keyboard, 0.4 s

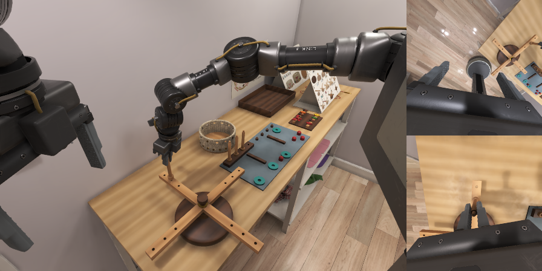R -166 554 629, -19 98 9, 46 0 89, 13. L -178 201 177, 0 100 0, 28 0 96, 110. Camera 1552, -3 58 82, 100 5 0

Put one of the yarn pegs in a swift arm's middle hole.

R> f13 x13
